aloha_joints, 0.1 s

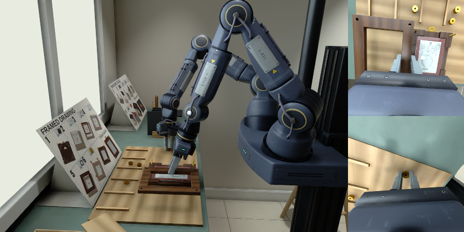R joints 14 56 18 99 -60 41 -66, 474 -174 27, 0 0 -100, -92 -40 0, 19. L joints -34 47 -32 122 -20 0 31, 448 148 89, 34 0 -94, 0 -100 0, 26. Torso joints 540. Base. Camera 422 1007 549, 3 -95 -30, -100 -3 2
[-0.594, 0.826, -0.564, 2.126, -0.357, -0.004, 0.540, 0.23, 0.237, 0.984, 0.314, 1.736, -1.045, 0.722, -1.145, 0.17, 0.540, 0.000, 0.000, 0.000]

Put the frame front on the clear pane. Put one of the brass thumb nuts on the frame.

[-0.750, 0.894, -0.556, 2.048, -0.266, 0.082, 0.620, 0.14, 0.236, 0.986, 0.314, 1.734, -1.045, 0.723, -1.144, 0.00, 0.540, 0.000, 0.000, 0.000]
